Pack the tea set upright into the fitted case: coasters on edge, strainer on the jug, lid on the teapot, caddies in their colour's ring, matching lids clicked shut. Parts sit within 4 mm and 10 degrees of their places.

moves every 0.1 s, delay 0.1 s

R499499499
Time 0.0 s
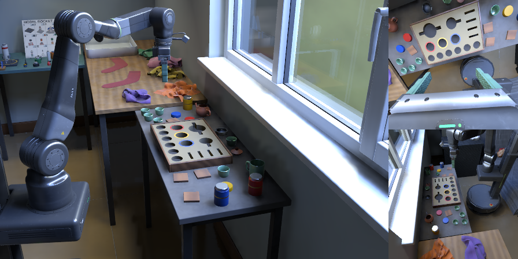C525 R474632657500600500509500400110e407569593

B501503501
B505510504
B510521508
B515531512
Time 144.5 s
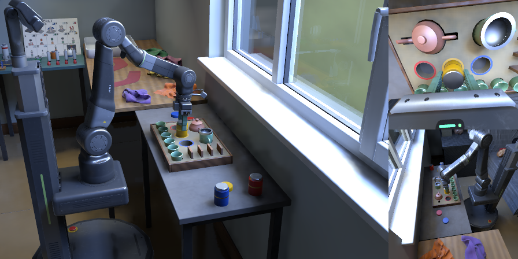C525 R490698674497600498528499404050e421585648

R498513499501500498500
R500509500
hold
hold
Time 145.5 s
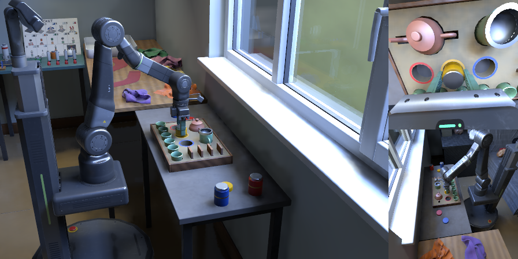C525 R489702674500600500528500404061e422585649

R500499500
hold
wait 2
R499491500
R499480500
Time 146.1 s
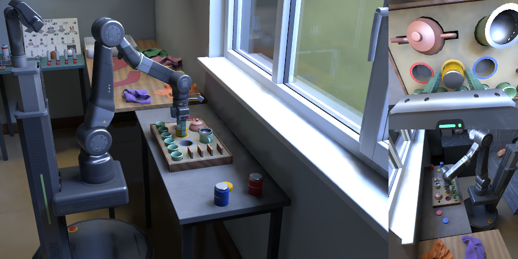C525 R489700674500600500528500404061e421585649

R500465499
R502456496
R510460484
R519471470
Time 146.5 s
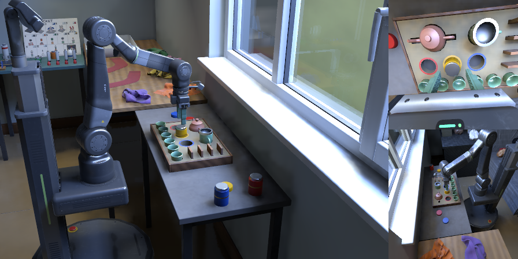C525 R491684671501600500528500404061e414583643

R526482461
R528489458499500500505
R528494458
R528497457
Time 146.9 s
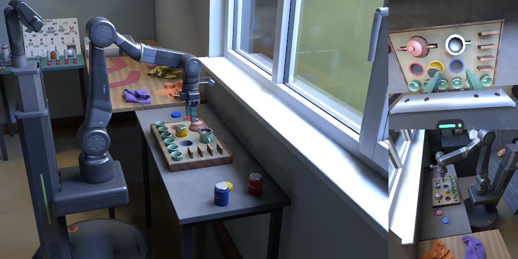C525 R503678654500600500528500404066e419584642

R528499457
R528500457
R529500457
R529501457
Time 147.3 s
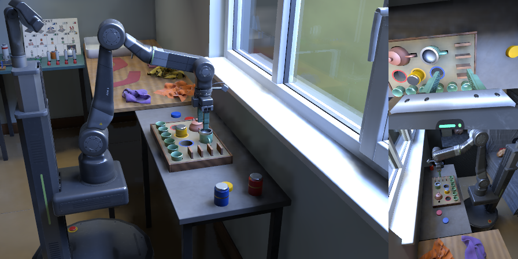C525 R516678635500600500528500404066e430586639

R528502457
R527503458
R528503458
R528504458
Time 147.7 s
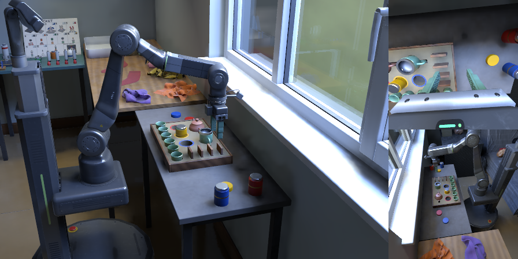C525 R529679616500600500528500404066e443591634

R528505458
R528505458
R527506458
R527507458
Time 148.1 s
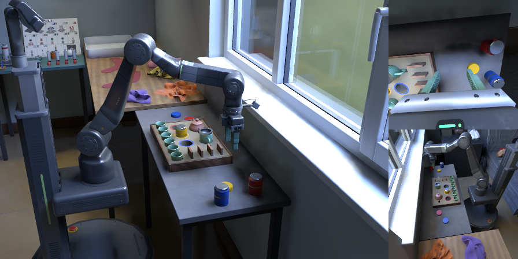C525 R542682597500600499528500404066e458599627

R527508458
R527509459
R526512460
R524514463
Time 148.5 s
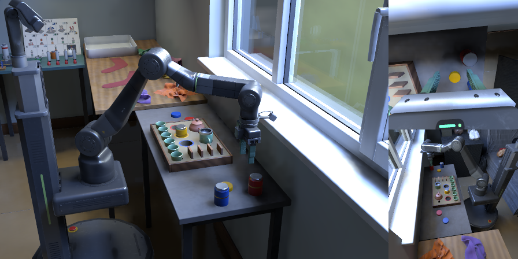C525 R555686579500600499528500404066e472611617

R517513474
R508510486
R502505495
hold
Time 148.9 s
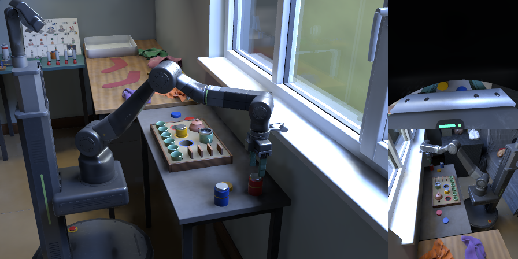C525 R560691571500600499528499404066e478618613

hold
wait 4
R499498502
hold
hold
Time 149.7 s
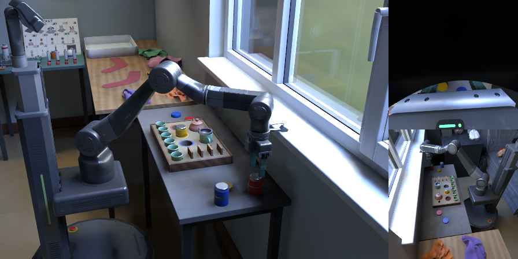C525 R560691572500600499528499404066e478618613

hold
R498509502
R498519503501500500500
R499523502
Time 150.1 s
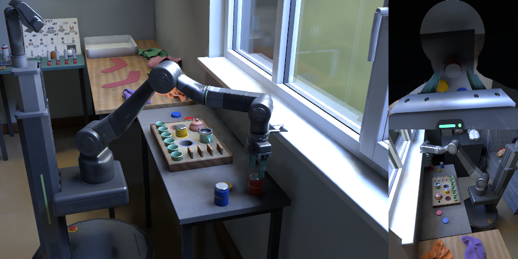C525 R560695572500600500528500404066e478618613

R499523500
R499518500
R499510501500500500474
R499504501
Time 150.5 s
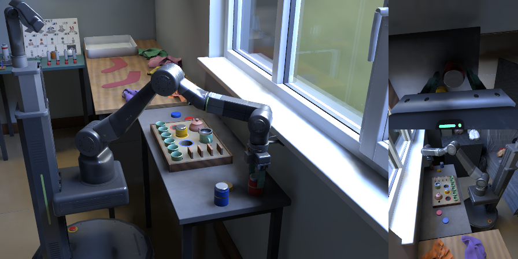C525 R560703572500600500528500404066e480620612

hold
hold
hold
hold
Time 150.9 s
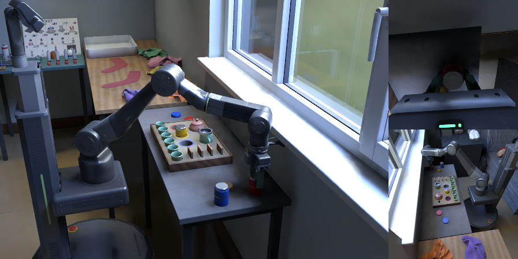C525 R560704572500600500528500404050e480620612

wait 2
R498491502
R495482506
R487475520
R479474534499500501500
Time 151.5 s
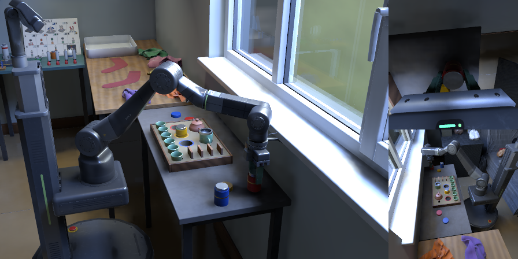C525 R557698576500600500528500404050e476615615

R475475542
R474479543
R473482543500500501500
R473483543
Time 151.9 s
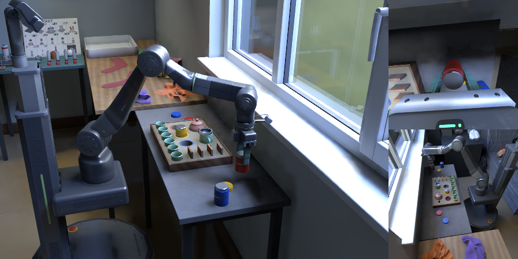C525 R546689594499600499528499404050e463603625

R473484544500500501500
R473485544500500502500
R472486545
R472487545
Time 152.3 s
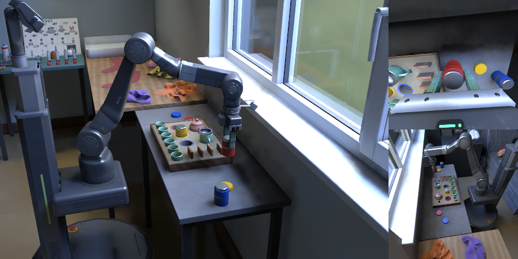C525 R534683614497600498528499404050e450594634

R472488545500500501500
R473489544
R473490544500500501500
R472490545
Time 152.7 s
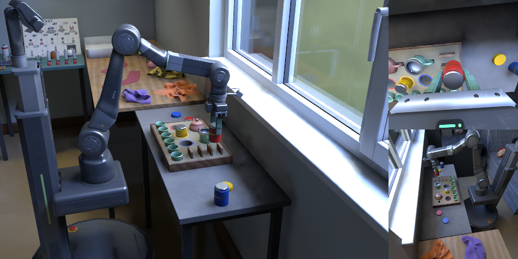C525 R522678633496600498528499404050e437589640

R472491545500500502500
R472493545
R473495545
R472496545501500501500
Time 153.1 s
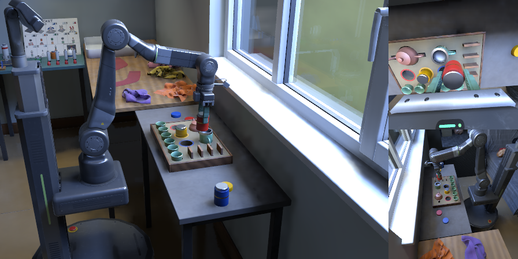C525 R510675653494600497528499404050e427586644

R472497545
R472499545500500501500
R473502545500500502500
R473506545
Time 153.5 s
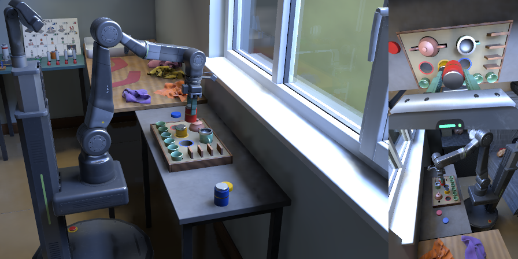C525 R497675673493600497528499404050e420584646

R473511544
R474517542500500501500
R479526536
R484534528
